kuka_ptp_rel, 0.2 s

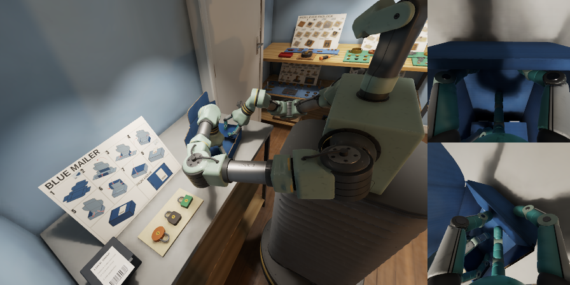R joints 44 24 -42 124 79 -130 -86, 527 -101 60, 58 18 -80, -79 -11 -60, 38, tips 0 -21 147, 34 18 147, -19 10 146. L joints 77 18 -81 88 116 -114 -34, 518 47 18, 0 -3 -100, 77 64 -2, 74, tips 0 44 147, 39 -23 146, -39 -22 147. Torso joints 340. Base. Camera 94 581 677, 48 -59 -65, -84 -53 -13

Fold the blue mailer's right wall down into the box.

R: PTP_REL {A1 -0.28, A2 -0.05, A3 -0.96, A4 0.42, A5 -1.27, A6 -1.20, A7 1.33}
R: GRIP(0.0)
R: SET_thumb({thumb_x 0.0, thumb_y 18.6, thumb_z -11.5})
R: SET_index({index_x -24.6, index_y -14.3, index_z -13.6})
R: SET_middle({middle_x 22.7, middle_y -13.5, middle_z -16.6})
L: GRIP(80.4)
